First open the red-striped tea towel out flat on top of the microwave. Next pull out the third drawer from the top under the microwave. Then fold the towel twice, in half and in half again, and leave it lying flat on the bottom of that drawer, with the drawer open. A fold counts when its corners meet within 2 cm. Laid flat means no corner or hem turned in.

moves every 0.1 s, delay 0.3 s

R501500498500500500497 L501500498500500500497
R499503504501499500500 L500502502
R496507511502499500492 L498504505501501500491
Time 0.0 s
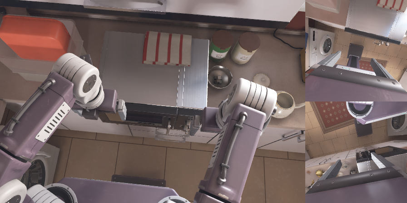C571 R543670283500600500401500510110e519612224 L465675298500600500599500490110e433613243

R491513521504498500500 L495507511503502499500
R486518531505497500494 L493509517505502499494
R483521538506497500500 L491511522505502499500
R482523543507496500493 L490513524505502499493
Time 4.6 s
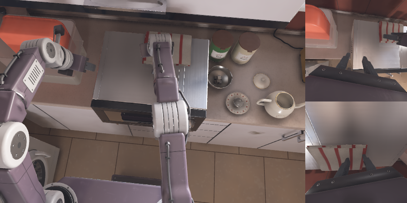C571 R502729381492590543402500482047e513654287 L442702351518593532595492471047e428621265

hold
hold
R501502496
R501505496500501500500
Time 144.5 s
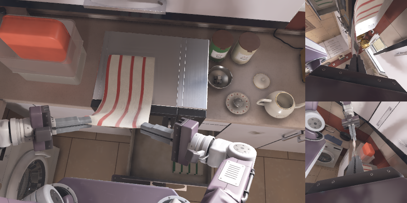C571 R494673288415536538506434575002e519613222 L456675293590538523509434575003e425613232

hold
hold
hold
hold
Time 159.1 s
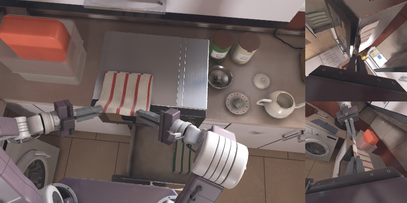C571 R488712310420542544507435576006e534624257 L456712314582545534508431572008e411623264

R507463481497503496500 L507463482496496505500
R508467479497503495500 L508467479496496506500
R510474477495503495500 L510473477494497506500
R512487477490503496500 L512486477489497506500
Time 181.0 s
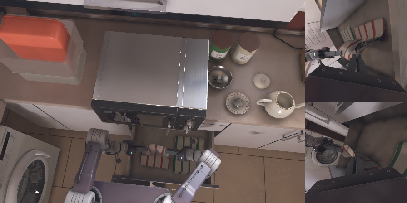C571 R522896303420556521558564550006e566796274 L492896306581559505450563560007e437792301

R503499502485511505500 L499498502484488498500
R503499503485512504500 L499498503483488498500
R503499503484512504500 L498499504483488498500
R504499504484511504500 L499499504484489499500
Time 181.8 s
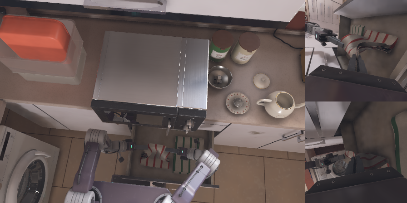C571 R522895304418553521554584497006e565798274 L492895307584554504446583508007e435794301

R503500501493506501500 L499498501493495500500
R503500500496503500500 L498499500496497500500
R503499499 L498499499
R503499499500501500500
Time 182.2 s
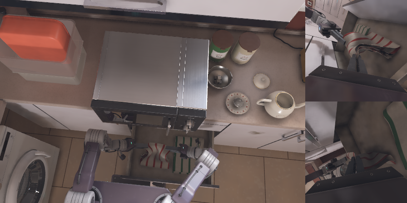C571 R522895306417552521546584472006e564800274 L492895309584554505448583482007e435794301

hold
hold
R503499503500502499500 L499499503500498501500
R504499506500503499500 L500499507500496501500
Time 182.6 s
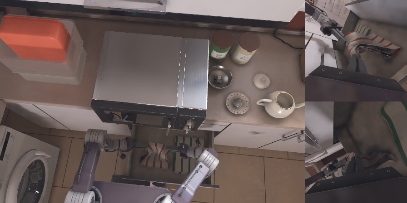C571 R522895306417552521545584468006e564800274 L492895310584553504449583478007e434794301

R504499508500503499500 L500499508
R504499509 L500498508501497501500
R503499508500502500500 L500498508501497500500
R503499507 L500498507
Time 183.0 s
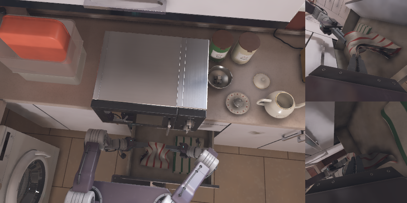C571 R523895308418552522544584468006e564800274 L492895311584554506449583477007e435794301

R503499504 L500499504500498500500
L499499501
hold
hold
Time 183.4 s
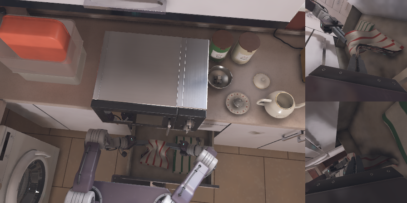C571 R523895311418552524544584467006e563801275 L493895314584554509449583477007e435794301

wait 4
R502499495503499498500 L498499495503502501500
R503500491506496497500 L497499492506505502500
R503500488510493497500 L497499488509507502500
R503500487512491496500 L496499486511509502500
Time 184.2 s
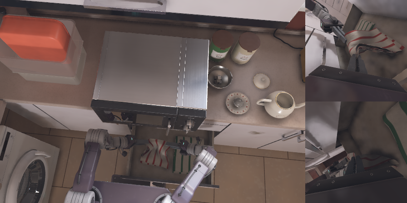C571 R523895312418552524544584467006e563801275 L493895315584553509450583477007e435794301

R503500488513491495500 L496500488513510503500
R503500491514490495500 L497500492515511503500
R503500494515490494500 L498500494515510503500
R503500496515490494500 L499499496515510504500
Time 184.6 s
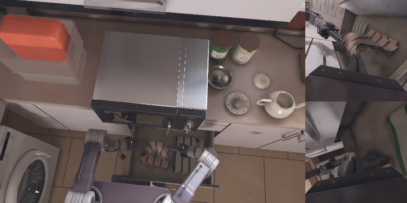C571 R523895308418553523551585485006e564800274 L492895311584554507446584495007e435794301

R503500497515491494500 L499499498516510504500
R502500497515490495500 L499500498516510504500
R502500497516490495500 L499500497516510503500
R502501498516490494500 L499500497516510503500
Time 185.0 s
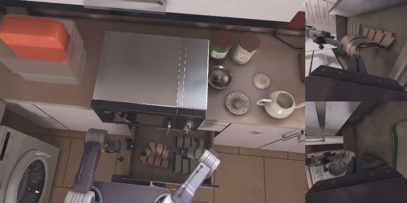C571 R523895306419554523557581511006e565798274 L492895309582557507443579522006e436793302

R502501498515490494500 L499500497515511504500
R502500497515490494500 L499500497515511504500
R502500497515490494500 L499499497515511504500
R502500498515490494500 L499499497515510504500
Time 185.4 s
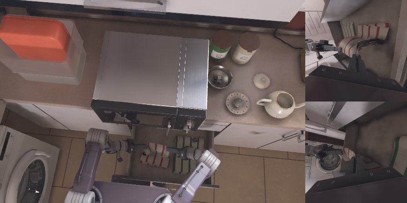C571 R523896306420555524560573534006e565798274 L491896309581558508445570545006e437792302

R502500498515489494500 L499500497515511504500
R502500497515489494500 L499500497515511503500
R502501497515489494500 L499500497515511503500
R502501497514490495500 L499500497515511504500
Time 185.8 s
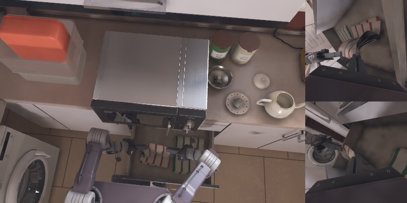C571 R523896305421557524558556559005e565797274 L491896308579561508451553569006e438791302

R502500497514490495500 L500500497515512504500
R502501498515489494500 L500500498515512504500
R502503500515489493500 L500502500515511505500
R502506503514490493500 L500505502514510507500
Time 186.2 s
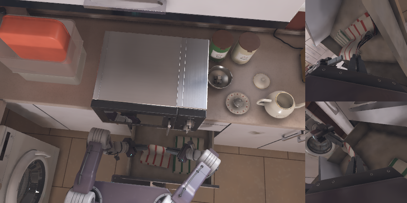C571 R523897304422558524551537578005e565796274 L491897308577563509462534586006e439790301

R502511507513491493500 L500510506513509510500
R502514510512492492500 L501513510513508512500
R503515512512492491500 L501514512513508513500
R503516513512492491500 L501514513512508513500
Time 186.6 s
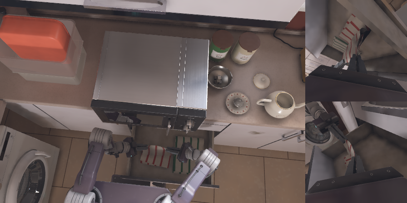C571 R523899305424560524540515590005e565796275 L491899309573567511475513596006e441789301

R503516513511492491500 L500515512511508513500
R503516513511492491500 L500516512511508513500
R504517514511493490500 L501517514511507514500
R504519514510494490500 L500519515510506514500
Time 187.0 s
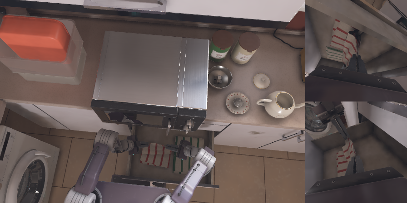C571 R524905310427564525531498595005e561801276 L492905314564576514485494599006e448789299

R504519514508496491500 L500518514508505512500
R504518514506497491500 L500518513506503510500
R504516512505498492500 L500516511505502509500
R503513510504499493500 L499513509504501508500
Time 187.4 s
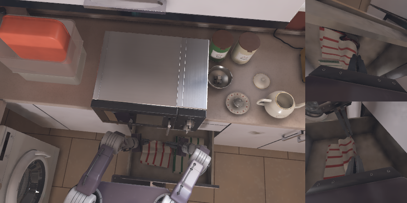C571 R524913317433569527518479596005e557806277 L493913321550584521499477597006e454792296

R503508505 L499507505
R503503501 L499502500501500502500
hold
hold
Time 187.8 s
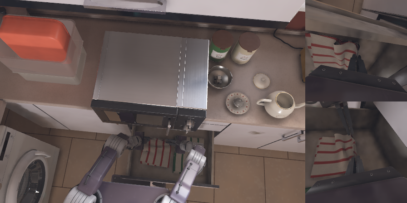C571 R525920322439573530513472595005e552812277 L493920326542588524505471596006e458798293

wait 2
R503502503501500496500 L498503503502500503500
R503505507503500494500 L498506507503500505500
R503507509504501494500 L498508508504500505500
R504507509504501495500 L498508508504500505500
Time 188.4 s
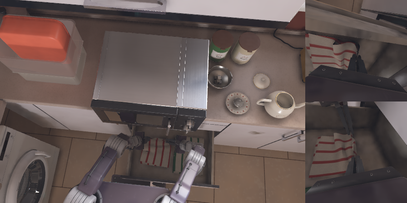C571 R525920323440574530513471595005e552813277 L494920326541588525505470595006e458798293

R504507508503501496500 L499507507504499504500
R504506507503501496500 L499506506503499503500
R503504504
hold
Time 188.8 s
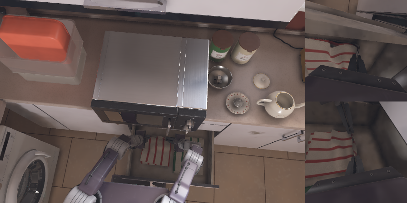C571 R525923327445576534511466593005e550814277 L494923330537588529507466594006e459802291

L498500499
hold
R503499499500500499517 L498500499501500501517
R503498498 L498498498
R503496498501500500534 L497496498500499501535
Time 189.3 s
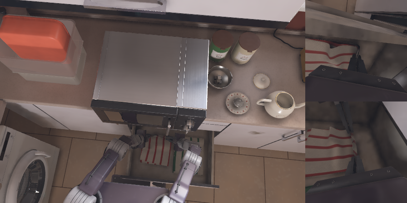C571 R525924329446576536511464593005e548816277 L494925332536588531507464593006e459804290

R502493497 L498492498
R504490496 L497488497
R510485495500500501500 L495480497499500501500
R514481494 L492473497
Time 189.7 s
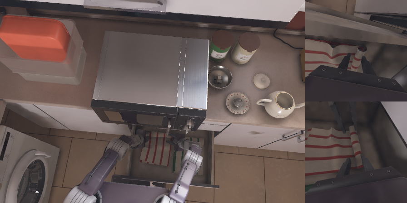C571 R526924328446576536511463592039e549815277 L493924332535588531507464593041e459803291

R516476491 L491471495498500500500
R515474486499500501500 L491472491497500500500
R512473480497500500500 L491477486496500501500
R508472474495500499500 L493483482494500502500
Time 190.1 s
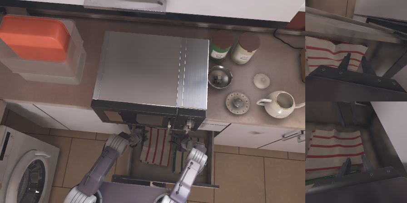C571 R531917327446576537511463592039e553809278 L490915331534589530507465594041e459794293

R505472470494501499500 L494488480493500503500
R503474469494501498500 L495491479494500503500
R502480474495500498500 L496493481495500502500
R502486482496500499500 L497495486496500501500
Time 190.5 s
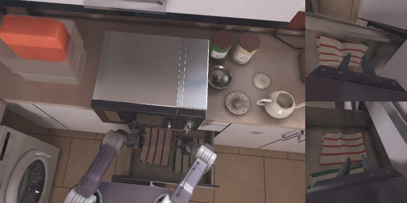C571 R536905318447578534512467594039e560793279 L487906326533591524507472596041e458782295

R501492490 L498497492
hold
L500500498
hold
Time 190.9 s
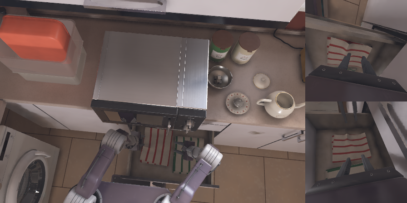C571 R537898309449581530512472595039e564780278 L485903320530593518508478597041e459777295

hold
hold
hold
L501500497
hold
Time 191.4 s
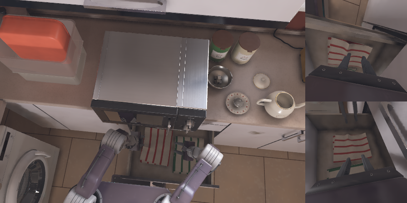C571 R537897308449581529512473596039e564779278 L485903320530594518508479597041e459776295

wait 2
L502509496497500499506
L504518493493501498514
L505523491492501498500
L506524491493501499508
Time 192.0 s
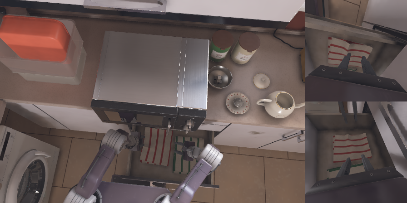C571 R537897308449581529512473596039e564779278 L485903319530594518508479597041e459776295

L506525491493501499500
L505525491493501500503
L503523492494501502500
L503520493496500503500
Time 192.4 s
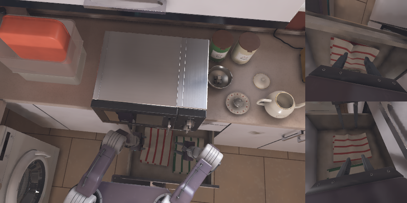C571 R537897309449581529512473596039e564779278 L487912317533594507509489599062e458786295

L503519495498500505500
L502518496499500507500
L502516497500500507500
L501513498500499506500
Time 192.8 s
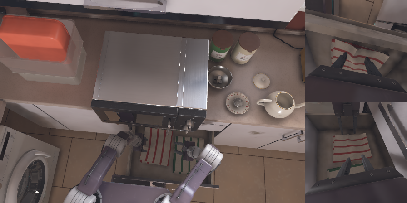C571 R537897309449581529512473596039e564779278 L489922314531595499510498599065e458798293

L500507499501499504500
hold
hold
hold
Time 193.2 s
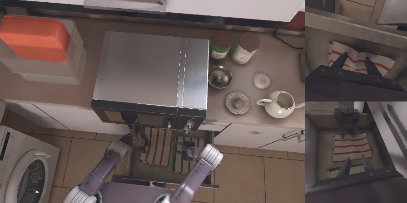C571 R537897308449581529512473596039e564779278 L490930313522598497510501599065e460806289

hold
hold
hold
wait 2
L500501499499501500500
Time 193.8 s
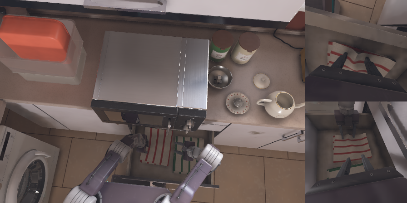C571 R537897308449581529512473596039e564779278 L490930314520598498510500600065e461807288

L500502499
L499503499500500500500
L500503499
L500503499
L500503498
L500499499
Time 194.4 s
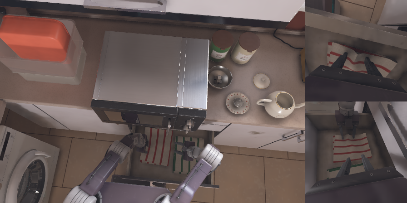C571 R537897309449581529512473596039e564779278 L490931314520598497511501599065e460809288

hold
hold
hold
hold
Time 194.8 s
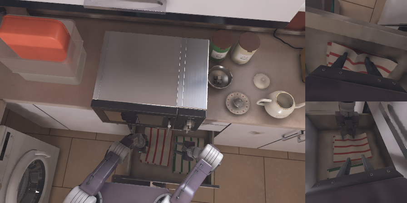C571 R537897308449581529512473596039e564779278 L490932314520598497510500599065e460810287

hold
L500500498
hold
L500501498500500500505
hold
L499501496500500500508
L499501496
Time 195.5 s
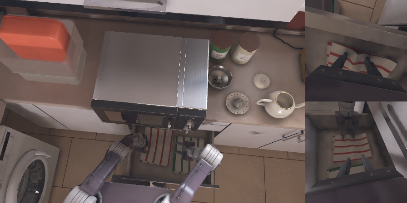C571 R537897308449581529512473596039e564779278 L490932314520598497510500599065e460810287

L499501495500500500505
L499501494
hold
hold
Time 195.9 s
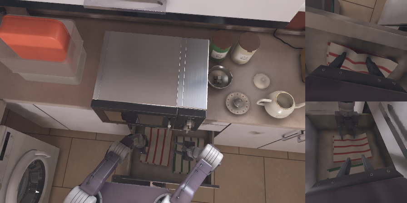C571 R537897308449581529512473596039e564779278 L490932313521598498510500599078e460809287

L500501496
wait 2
R500498499500500501500 L499494497
R501494498 L499486496499500499500
R503490496500500501500 L498476497499500495500
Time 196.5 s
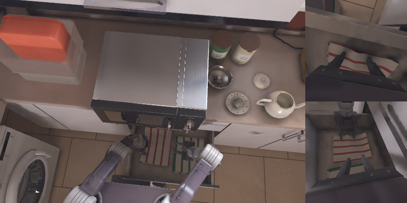C571 R537897308449581529512473596039e564779278 L490932313521598498510500599078e460809287

R504487493 L496469496499501491500
R506484491 L494464495499501490500
R507483490 L493462493499500490500
R508483489499500500500 L492460492500500491500
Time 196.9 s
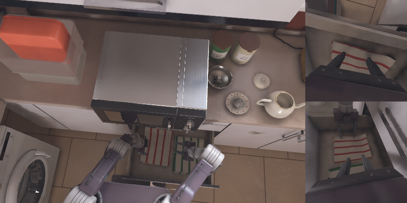C571 R538894308448581529512474596039e565777277 L489925312525597497510501599078e461802290

R509483489498500500500 L491459490501501492500
R511482489498500501500 L490458488502501493500
R512482489498500501500 L490457487502500494500
R512482488498499500500 L491457487502500494500
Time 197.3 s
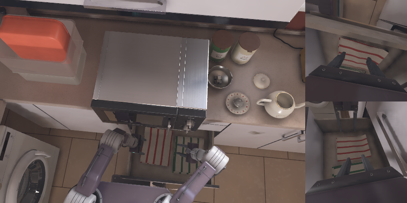C571 R540888304448581529512474596039e567770274 L486911310537593496511500599078e455785297

R511482488498499500500 L491458487501501494500
R511483489498500500500 L491460488501501494500
R510484490498500501500 L492462489501501494500
R508487492498500501500 L494470490501501495500
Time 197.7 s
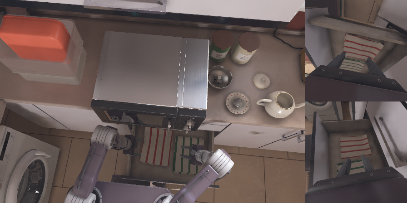C571 R546879299448581526512477597039e569763270 L481890306546589500510494599078e449768298

R506491494 L497480492500501497500
L499490495500501498500
R501499498
R501500499
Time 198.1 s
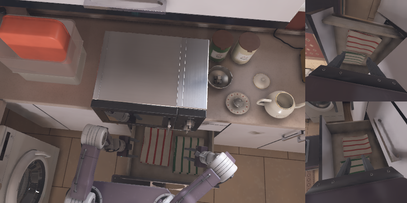C571 R549872295448582524513480597039e570756265 L478876302552585502511492599078e442755297

hold
hold
hold
hold
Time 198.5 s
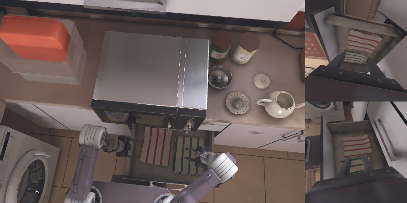C571 R550871295448582524513480597039e571755265 L477874302554584501511492599078e440753296

L502500499
hold
hold
hold
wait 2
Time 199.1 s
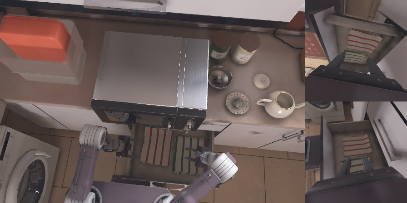C571 R550871295448582524513480597039e571755265 L478874302554584501511492599078e441753296

hold
hold
hold
hold
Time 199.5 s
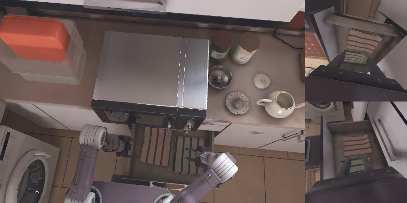C571 R550871295448582524513480597039e571755265 L478874302554584501511492599078e441753296

hold
hold
hold
hold
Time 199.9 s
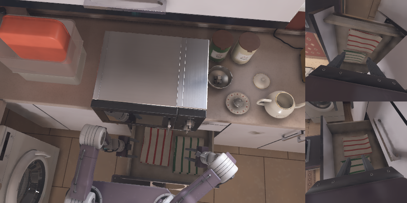C571 R550871295448582524513480597039e571755265 L478874302554584501511492599078e441753296

done
